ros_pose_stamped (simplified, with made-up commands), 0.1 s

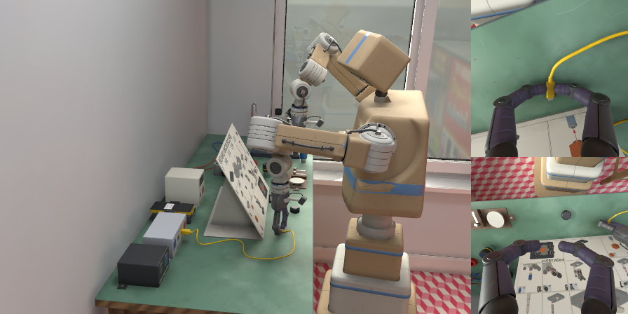R 299 -99 193, 0 0 -100, -5 100 0, 25, tips 0 -21 130, 0 21 130. L 300 131 -1, -7 0 -100, 10 99 0, 9, tips 0 14 130, 0 -11 131. Base. Camera 27 1638 785, 26 -91 -33, -96 -28 1
right_pose: {position: {x: 0.2985, y: -0.0986, z: 0.1927}, orientation: {x: -0.024, y: 1.000, z: 0.002, w: 0.000}}
right_gripper: {position: 0.0253}
right_thumb: {thumb_x: 0.0000, thumb_y: -0.0213, thumb_z: 0.1296}
right_index: {index_x: 0.0000, index_y: 0.0207, index_z: 0.1304}
left_pose: {position: {x: 0.3000, y: 0.1314, z: -0.0015}, orientation: {x: -0.051, y: -0.998, z: 0.000, w: 0.033}}
left_gripper: {position: 0.0088}
left_thumb: {thumb_x: 0.0000, thumb_y: 0.0143, thumb_z: 0.1299}
left_index: {index_x: 0.0000, index_y: -0.0111, index_z: 0.1306}
base: {forward: 0.0000, left: 0.0000, turn_left: 0.000}

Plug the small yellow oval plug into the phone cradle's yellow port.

right_pose: {position: {x: 0.2986, y: -0.0986, z: 0.1926}, orientation: {x: -0.024, y: 1.000, z: 0.002, w: 0.000}}
right_thumb: {thumb_x: 0.0000, thumb_y: -0.0206, thumb_z: 0.1296}
right_index: {index_x: 0.0000, index_y: 0.0200, index_z: 0.1303}
left_pose: {position: {x: 0.2999, y: 0.1314, z: -0.0012}, orientation: {x: -0.051, y: -0.998, z: 0.000, w: 0.033}}
left_gripper: {position: 0.0000}
left_thumb: {thumb_x: 0.0000, thumb_y: 0.0138, thumb_z: 0.1285}
left_index: {index_x: 0.0000, index_y: -0.0080, index_z: 0.1286}
